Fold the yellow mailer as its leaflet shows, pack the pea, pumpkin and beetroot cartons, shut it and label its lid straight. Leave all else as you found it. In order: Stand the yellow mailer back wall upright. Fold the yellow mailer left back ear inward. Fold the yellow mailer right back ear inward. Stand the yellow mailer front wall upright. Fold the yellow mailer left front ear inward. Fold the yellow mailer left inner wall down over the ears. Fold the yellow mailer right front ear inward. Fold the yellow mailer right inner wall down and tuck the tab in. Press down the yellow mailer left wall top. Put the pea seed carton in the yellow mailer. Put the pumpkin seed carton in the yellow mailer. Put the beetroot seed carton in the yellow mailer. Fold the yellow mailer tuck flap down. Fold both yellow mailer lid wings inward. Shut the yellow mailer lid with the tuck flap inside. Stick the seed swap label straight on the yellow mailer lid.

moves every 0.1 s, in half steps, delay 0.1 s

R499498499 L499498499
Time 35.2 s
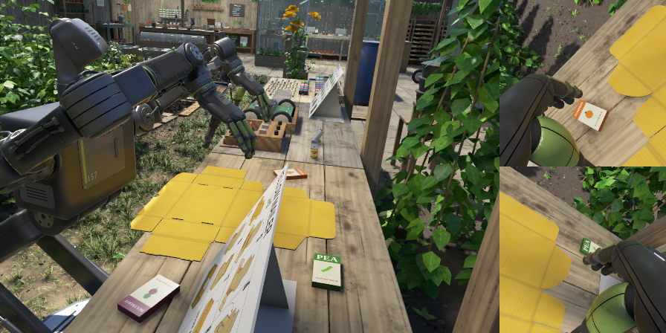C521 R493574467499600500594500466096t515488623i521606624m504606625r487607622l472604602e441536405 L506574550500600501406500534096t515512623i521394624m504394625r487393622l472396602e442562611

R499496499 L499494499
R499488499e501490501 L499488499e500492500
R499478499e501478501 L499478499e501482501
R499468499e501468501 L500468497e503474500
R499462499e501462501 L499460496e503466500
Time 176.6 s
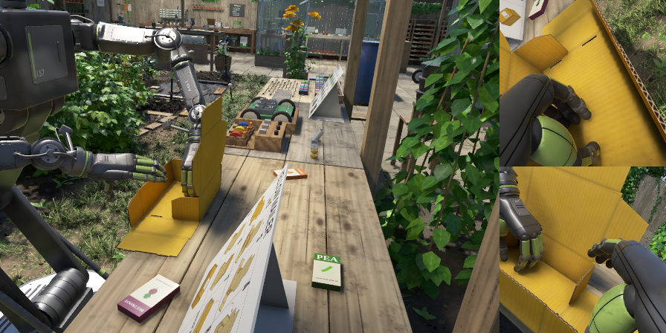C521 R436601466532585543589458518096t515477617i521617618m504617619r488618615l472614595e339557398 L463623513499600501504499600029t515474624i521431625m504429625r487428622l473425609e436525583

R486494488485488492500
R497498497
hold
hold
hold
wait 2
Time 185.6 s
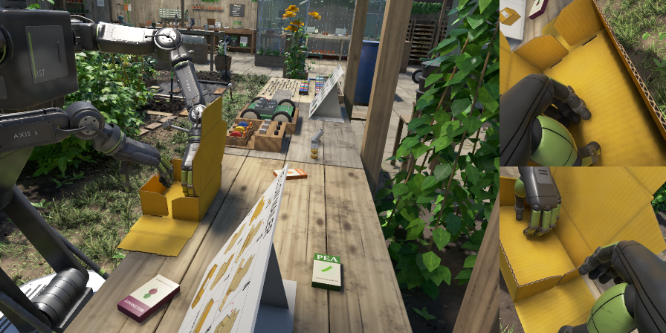C521 R444597459504598519585487551064t515507624i521586625m504588625r487589622l473591608e360554398 L463623513500600501504499600029t516474624i521431625m504429625r487428622l473425609e436525582

R498510480520474489500t500512500i500488500m500488500r500488500l500487500
R498510480520474489500t500510500i500490500m500488500r500488500l500496500
R498512480520474489500t500503500i500495500m500495500r500489500l500496500
R496512481522474488500t500502500i500497500m500495500r500494500l500496500
R484518480520476484500t500502500r500497500
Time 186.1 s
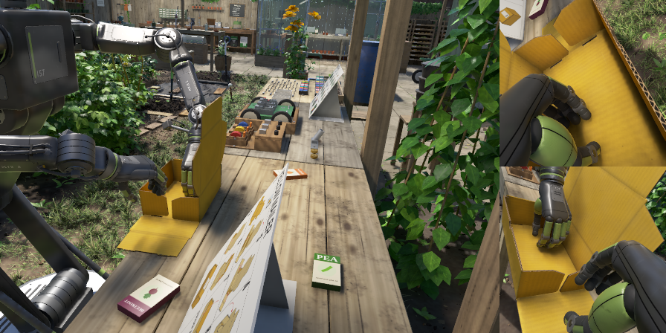C521 R443600454507592539569467564035t515522624i521571625m504572625r487572622l472575609e355555397 L463623513500600501504499600029t516474624i521431625m504429625r487428622l473425609e436525583

R468530475518480478500t500507498i500496499m500497499
R458538473515480475500t500499500i500499500m500499500
R457540472514480474500t501509498i500495499m500497499
R458538473514482474500t500498501i500501501m500500501
R458540473514482474500t500507499i500497500m500498500e485530519
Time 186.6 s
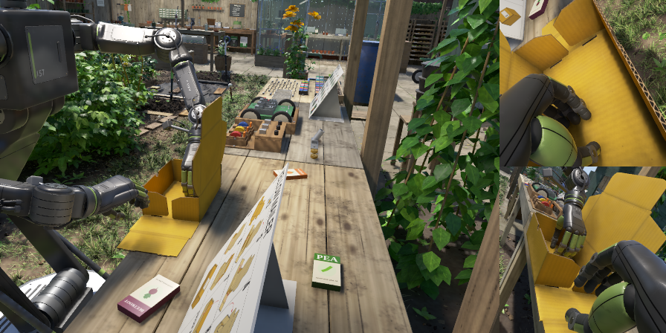C521 R434609447517582555547444568024t516528623i521566625m504568625r487570622l472572609e347564402 L463623513500600501504499600029t516474624i521431625m504429625r487428622l473425609e436525583

R458540473512480475500t499496501i500503500m500502500
R460540472512480475500i500502500m500501500
R471530481510486482500
R487512493504494493500
hold
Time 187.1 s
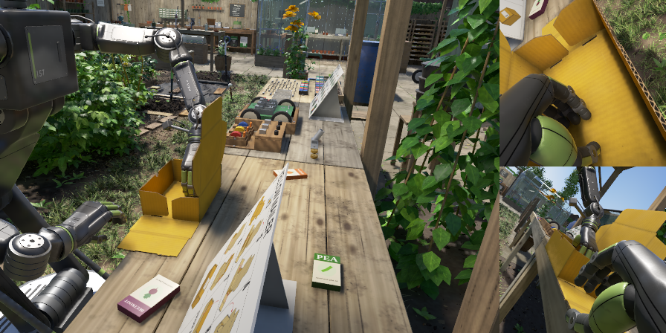C521 R425618441524570567524429566029t515525624i521569625m504569625r487570622l472572609e346572408 L463623513500600501504499600029t516474624i521431625m504429625r487428622l473425609e436525583

hold
R503504503
R508526506
R517548509
R529544508
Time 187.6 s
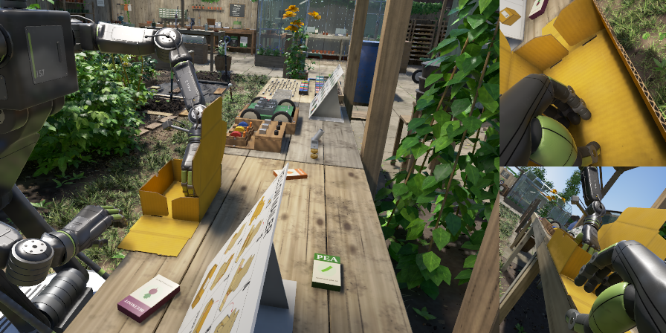C521 R426623441523570567524429566030t515525624i521569625m504569625r487570622l472572609e350576411 L463623513500600501504499600029t516474624i521431625m504429625r487428622l473425609e436525583

R540526501
R547508497
R544492497
R528462501500500500500
R511436506501498499500e488480478
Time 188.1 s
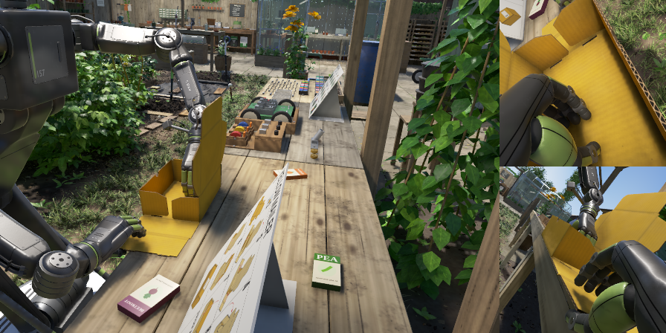C521 R436625441523570567524429566030t515525624i521569625m504569625r487570622l472572609e360578415 L463623513499600501504499600029t516474624i521431625m504429625r487428622l473425609e436525583

R505426511506496497500e487478477
R505428520510492496500
R508430529514492495500
R509434536517492495500t501501500
R510438543520490495500
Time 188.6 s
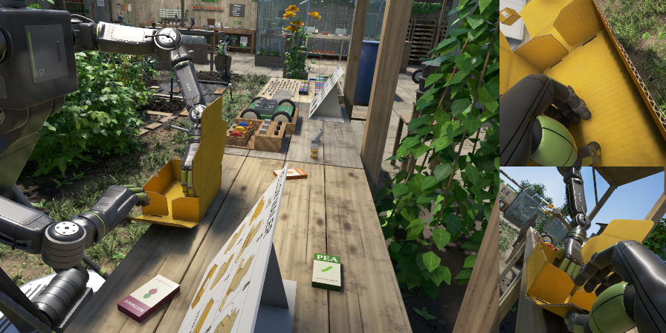C521 R438606446522564574518423561031t515523624i521569625m504569625r487570622l472572609e359574411 L463623513500600501504499600029t516474624i521431625m504429625r487428622l473425609e436525583

R510442548523490495500t500502500
R511452556523492495500
R514458561520494495500t500503500e515516519
R518468566516494496500e518516522
R522478567513496496500e523518528
